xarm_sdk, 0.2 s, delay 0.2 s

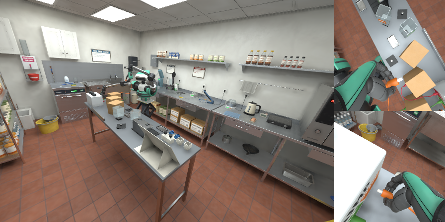R 444 -665 921, 27 27 -93, -15 -94 -32, 16, tips 14 30 124, 23 60 125, 6 61 125, -10 43 56, -22 41 51. L 364 -22 1349, 7 -71 -70, -6 -71 70, 16, tips 15 -31 124, 23 -61 125, 7 -62 125, -10 -43 56, -22 -42 51. Base. Camera 1564 1535 1679, -77 -50 -38, -57 81 9
right.set_servo_cartesian([443.6, -665.3, 920.6, -161.2, -12.1, -12.9])
right.set_gripper_position(140)
right.move_thumb(14.4, 29.7, 124.1)
right.move_index(23.4, 60.4, 125.1)
right.move_middle(6.3, 60.5, 124.8)
right.move_ring(-9.7, 43.1, 56.2)
right.move_little(-21.7, 41.2, 51.2)
left.set_servo_cartesian([363.6, -22.1, 1348.8, 135.0, -5.4, 0.3])
left.set_gripper_position(140)
left.move_thumb(14.9, -30.5, 124.0)
left.move_index(23.5, -60.8, 125.3)
left.move_middle(6.8, -62.0, 125.3)
left.move_ring(-10.4, -43.2, 56.0)
left.move_little(-22.0, -41.7, 50.7)
base.move(0.0, 0.0, 0.0)

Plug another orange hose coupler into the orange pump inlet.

right.set_servo_cartesian([459.6, -667.7, 920.4, -161.4, -13.4, -13.1])
right.set_gripper_position(8)
right.move_thumb(16.2, 56.7, 114.1)
right.move_index(21.1, 45.7, 119.2)
right.move_middle(5.2, 48.0, 118.9)
right.move_ring(-9.9, 42.6, 56.0)
right.move_little(-21.2, 40.8, 51.7)
left.set_servo_cartesian([362.8, -21.9, 1349.1, 135.0, -5.3, 0.3])
left.set_gripper_position(9)
left.move_thumb(17.5, -57.5, 113.1)
left.move_index(22.0, -48.1, 120.8)
left.move_middle(5.4, -49.8, 119.4)
left.move_ring(-10.7, -42.7, 55.5)
left.move_little(-21.3, -40.8, 51.2)
base.move(0.0, 0.1, 0.0)
